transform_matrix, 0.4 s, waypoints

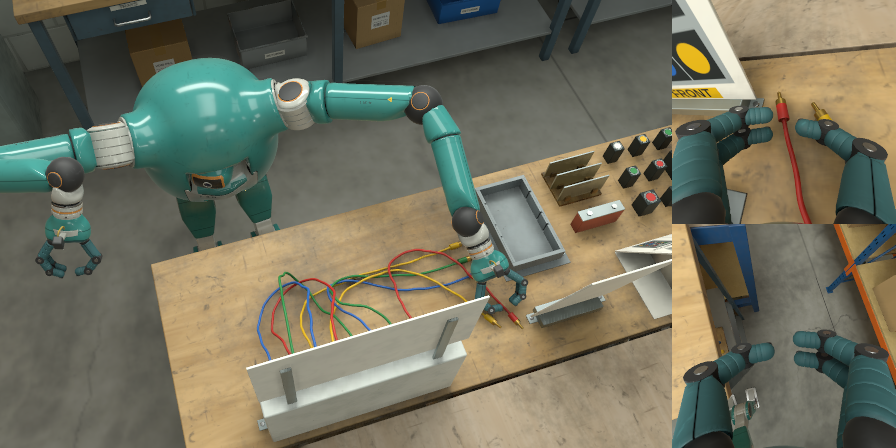R 396 -369 1099, 49 -30 -82, -27 -95 18, 18, tips 0 -18 129, 12 17 131, -12 17 130. L 710 567 928, 79 21 -57, 8 -97 -24, 22, tips 0 20 129, 12 -19 130, -12 -19 131. Base. Camera 1156 -19 2390, -47 16 -87, 31 95 0
right matrix: 0.828 -0.266 0.494 0.396 -0.126 -0.946 -0.298 -0.369 0.547 0.185 -0.817 1.099; gripper: 0.018; thumb: 0.000 -0.018 0.129; index: 0.012 0.017 0.131; middle: -0.012 0.017 0.130
left matrix: 0.605 0.084 0.792 0.710 -0.140 -0.968 0.209 0.567 0.784 -0.237 -0.574 0.928; gripper: 0.022; thumb: 0.000 0.020 0.129; index: 0.012 -0.019 0.130; middle: -0.012 -0.019 0.131
base: 0.000 0.000 0.000

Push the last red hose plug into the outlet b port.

right gripper: 0.019; thumb: 0.000 -0.018 0.130; index: 0.012 0.017 0.130
left matrix: 0.607 0.093 0.789 0.715 -0.133 -0.967 0.216 0.570 0.783 -0.236 -0.575 0.911
